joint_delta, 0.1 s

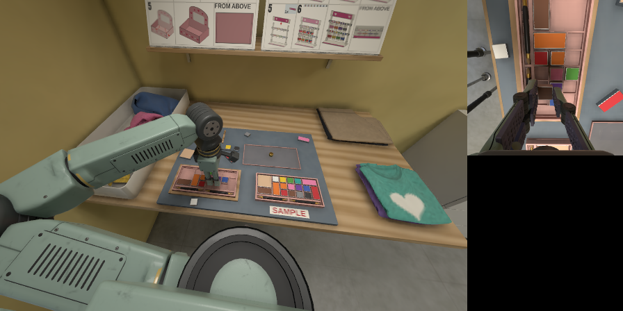R joints -92 101 79 137 74 89 43, 522 116 870, 0 -1 -100, 100 1 0, 23. Torso joints 618. Base. Camera 233 10 1344, 64 8 -76, 13 -99 0

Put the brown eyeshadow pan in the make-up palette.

R468490507499513504536477 B500500500
